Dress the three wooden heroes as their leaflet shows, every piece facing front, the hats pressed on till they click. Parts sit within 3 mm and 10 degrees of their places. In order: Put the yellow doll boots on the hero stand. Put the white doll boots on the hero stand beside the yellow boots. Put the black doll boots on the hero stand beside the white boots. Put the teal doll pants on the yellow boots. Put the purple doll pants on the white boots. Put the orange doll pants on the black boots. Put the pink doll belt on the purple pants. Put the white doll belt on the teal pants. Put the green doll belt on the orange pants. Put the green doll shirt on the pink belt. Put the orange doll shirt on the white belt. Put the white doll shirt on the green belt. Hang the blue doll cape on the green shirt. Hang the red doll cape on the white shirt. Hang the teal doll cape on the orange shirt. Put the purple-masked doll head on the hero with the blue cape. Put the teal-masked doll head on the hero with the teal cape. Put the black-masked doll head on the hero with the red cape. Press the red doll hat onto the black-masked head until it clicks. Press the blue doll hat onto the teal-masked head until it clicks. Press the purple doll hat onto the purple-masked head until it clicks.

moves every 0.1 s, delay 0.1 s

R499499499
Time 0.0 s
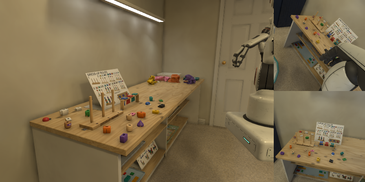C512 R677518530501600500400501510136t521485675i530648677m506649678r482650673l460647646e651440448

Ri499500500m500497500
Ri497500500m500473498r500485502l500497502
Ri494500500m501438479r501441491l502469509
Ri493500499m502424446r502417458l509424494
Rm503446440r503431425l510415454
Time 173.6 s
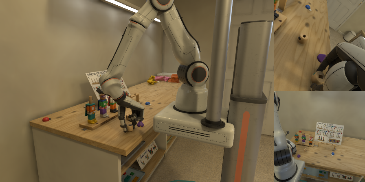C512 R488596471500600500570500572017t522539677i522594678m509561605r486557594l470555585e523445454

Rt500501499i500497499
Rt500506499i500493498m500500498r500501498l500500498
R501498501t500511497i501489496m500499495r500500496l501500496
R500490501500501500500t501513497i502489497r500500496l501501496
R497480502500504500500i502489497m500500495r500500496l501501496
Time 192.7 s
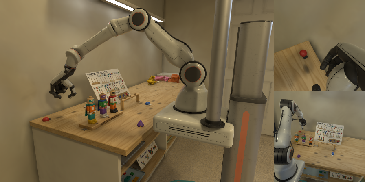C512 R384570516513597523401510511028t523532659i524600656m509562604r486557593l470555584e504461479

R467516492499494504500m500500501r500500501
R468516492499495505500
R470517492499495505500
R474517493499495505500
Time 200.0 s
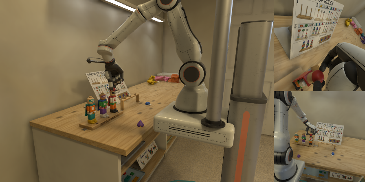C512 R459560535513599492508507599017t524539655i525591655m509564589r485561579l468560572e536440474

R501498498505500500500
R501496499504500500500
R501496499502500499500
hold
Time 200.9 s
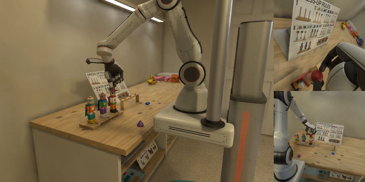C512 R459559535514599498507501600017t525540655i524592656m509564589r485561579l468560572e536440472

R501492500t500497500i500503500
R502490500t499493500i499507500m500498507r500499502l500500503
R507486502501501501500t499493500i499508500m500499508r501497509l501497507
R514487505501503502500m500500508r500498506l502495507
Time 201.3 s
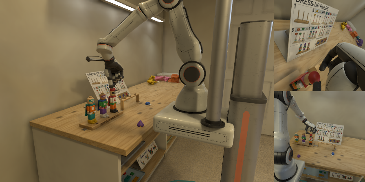C512 R459555535513599498508501600024t524535655i524597656m509563593r485560581l468560574e538439472

R529495510502507504500m500500508l501497506
R543508515503511505500m500499507r500498505l500501504
R552515520504513505500m500499506l500501504
R555518524504514505500r500498504
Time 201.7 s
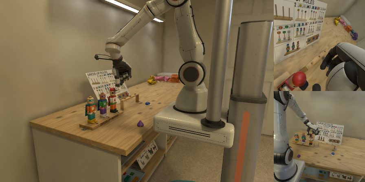C512 R473555540507600500520498598029t524532655i523602657m509562603r486557589l469557582e546437470

R553520527504514505500r500500503
R551522530503515504500m500500501r500501502l501499501
R548524534502515502500r500501502
R545525537502515501500
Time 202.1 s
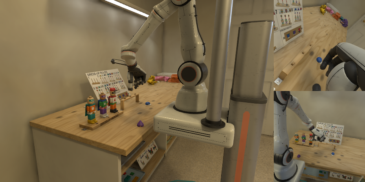C512 R495564553499600503540497591029t524532655i523602657m509562605r486557593l469556584e552435471

R540526539501515500500
R537527542501516500500
R535529544500516499500
R531528541499514498500
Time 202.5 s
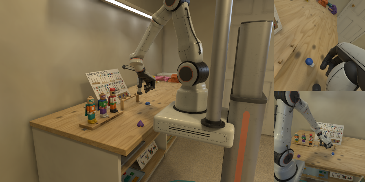C512 R512576571498600502560499580029t524532655i523602657m509562606r486557594l470556585e547438482

R527527537499512498500
R521524531500510499500
R513522523501507499500
R506519516
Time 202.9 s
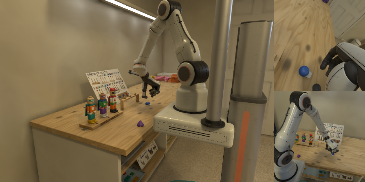C512 R523588586499600499573501569029t524532655i523602657m509562606r486557594l470556585e541446499

R502510508502501499500
R501503502501501500500
hold
hold
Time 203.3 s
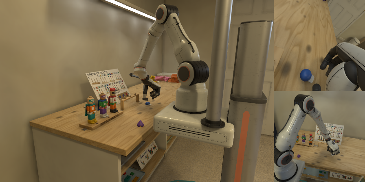C512 R524592589500600500574500567029t524532655i523602657m509562606r486557594l470556585e539449504

hold
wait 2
R499499499
hold
hold
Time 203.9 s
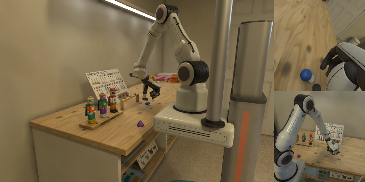C512 R524592589500600500574500567029t524532655i523602657m509562606r486557594l470556585e539449504

hold
R496505507
R491511514
R491517514
R494518509t500502500i500497500
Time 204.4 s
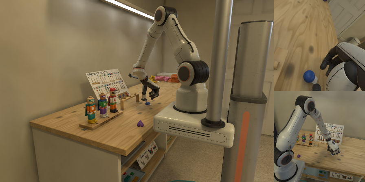C512 R522594592500600500574500567029t524532655i523602657m509562606r486557594l470556585e537452507

R497517505501499500500t500505500i500495500
R499515502i500495500
R500509499t501506500i501495500
Ri501495500
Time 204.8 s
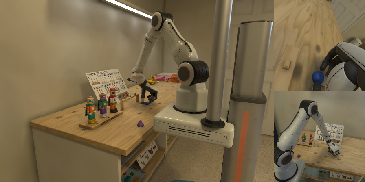C512 R520602595500600500573500568023t524535655i524597657m509562606r486557594l470556585e534457513

Ri500495500
R500501499t499499499i500499500
Rt499501498i500498499m500500497r500500498l501500498
Rt500504497i501496498m500499495r500500496l501501496
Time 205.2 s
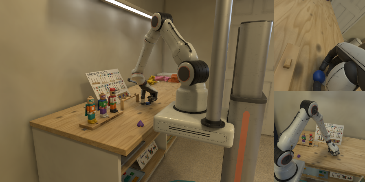C512 R520603595500600501573499568019t524538655i524594656m509562605r486557594l470556585e534458513

R500499498r500500496
R500490497t501506499i501494499m500500495r500500496l501501496
R498479495t500503500i500496500m500500495r500500496l501501497
R492468487499499500500i500497500r500501496l500501497
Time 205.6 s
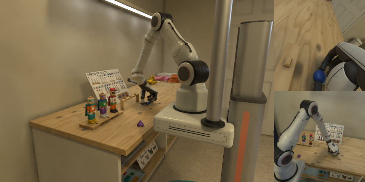C512 R520602594500600501573499568018t524538654i525593656m509561600r486557589l470557580e534457512

R485463476499498500500t500502500i500498499m500500496r500501496l500500497
R478462466499497500500m500501497l500501497
R474464459498497500500t500503499r500502498
R471465456498497499500i500497499m500501498r499502498l500501498
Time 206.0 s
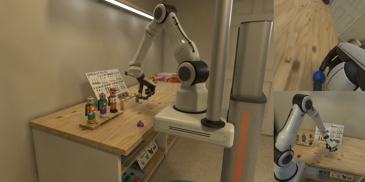C512 R513587585500600500572500570018t524538655i524593656m509562594r486557584l470558576e537448500

R469465455497496499500t501504499m500501497r499501498l500501498
R469468455497496499500i501496499m500501497r499501497
R467469454497496500500t501505498m500501497r500502497l500500498
R467472454497496500500l500500499
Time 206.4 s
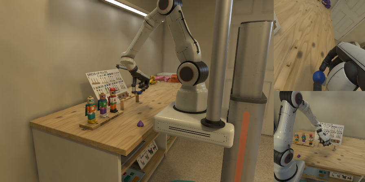C512 R500572566502600499568499573018t524539655i524592656m509563591r485559582l469559574e540441485

R466474454498496500500t500507498i500495499
R464476453498496500500
R464479453498496501500i501494498
R461482452498495501500
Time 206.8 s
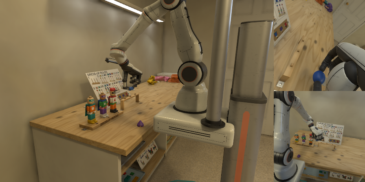C512 R485560546502600499564499577018t524539655i524592656m509564589r486561580l469559573e542438475

R462485452498495501500
R460488452498495501500
R459492453498495501500
R457496453499495501500
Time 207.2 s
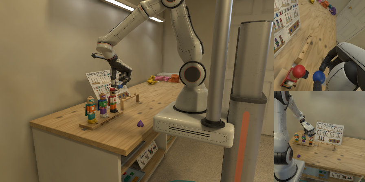C512 R468553525501600499558500581018t524539655i525592656m509564589r486561580l469559573e539438470

R456498453499495501500
R458499456499495501500
R459500458500495502500
R462501461500496502500
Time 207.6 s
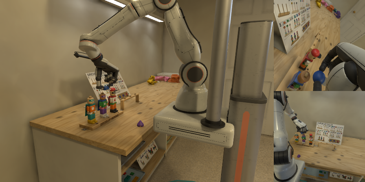C512 R450552505501600500552499585018t524539655i525592656m509564589r486561580l469559573e529442465

R468503466500497501500
R477506476499497501500
R485509484
R493506493499499501500
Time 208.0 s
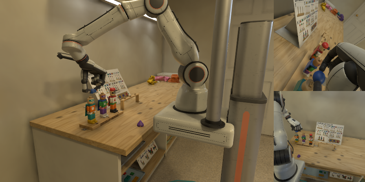C512 R435554490501600501548498588018t524539655i525592656m509564589r486561580l469559573e519447461

hold
R501499500
hold
hold
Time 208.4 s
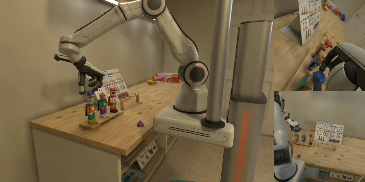C512 R433556488500600501547499588018t524539655i525592656m509564589r486561580l469559573e517449460

hold
Rt502507498
R502498502
hold
hold
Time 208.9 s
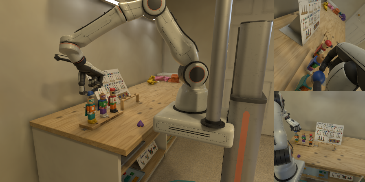C512 R433556488500600501547499588018t525539655i525592656m509564589r486561580l469559573e517448460

hold
R501500501498500500500
R501502501494502500500
R501503501493502500500
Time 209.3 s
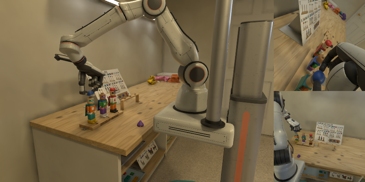C512 R433556488500600498547501588018t525539655i525592656m509564589r486561580l469559573e517448460

R501503501
R502503501
R502504500
R502504500
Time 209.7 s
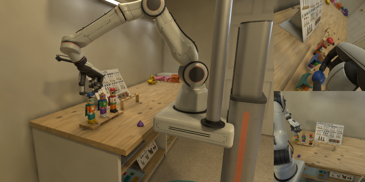C512 R434558488500600493549506587018t525539655i525592656m509564589r486561580l469559573e517449462

R501504500
R501503500
hold
hold
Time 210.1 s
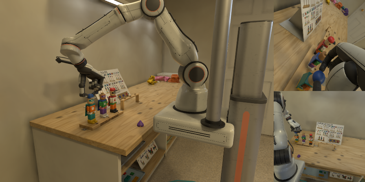C512 R433560488500600493549506587018t525539655i525592656m509564589r486561580l469559573e516449462

hold
R502502501t500508497i500493498
R502505501i501493498
R502506501499500501500
R502505501498500501500
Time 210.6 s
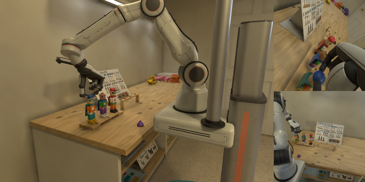C512 R433561488500600493548506587018t525539655i524592656m509564589r486561580l469559573e516449462

R502504501496500502500
R502504501496500502500
R502502501499500500500
R502499500503500498500
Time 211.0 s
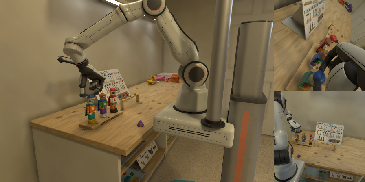C512 R433561488497599489548511587018t524539654i525592656m509564589r486561580l469559573e517448463

R501497499505501497500
R501495499505501497500
Rt501507498i501494497l501500499
Rt501506498
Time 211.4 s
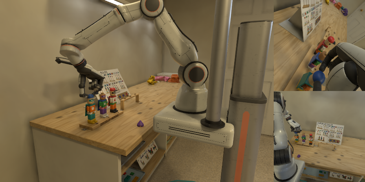C512 R433560488501600495549504587017t524539655i525592657m509564589r486561580l469559573e515450461

hold
Rt501507497i501494497
Rt501506498i501495498
R502497500t500502499i500498499
Rt500499500i500501500
R501496501t500498500
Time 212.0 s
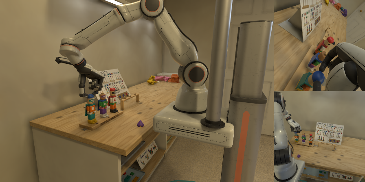C512 R434560488501600495549504587018t525539655i525592656m509564589r486561580l469559572e515450461

R501496501t500497500i500503500
R501493501t499496500i499505500m500499503r500499502l500499502
R503489500t499494500i499508500m500499508l500498505
R508484499500501500500i499506500m500499508r500497509l501497508
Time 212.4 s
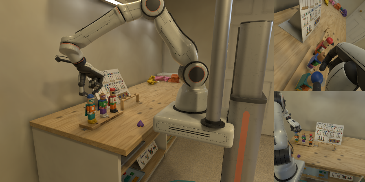C512 R433557488501600495549504587023t524536655i524597656m509563591r486560581l469558573e516449461

R516484498500504499500m500500509r500498506l501499506
R532492497501510498500t499499499m500499508l501500503
R547503495501515497500r500500503l501500502
R557509493501517497500m500500503l500500502
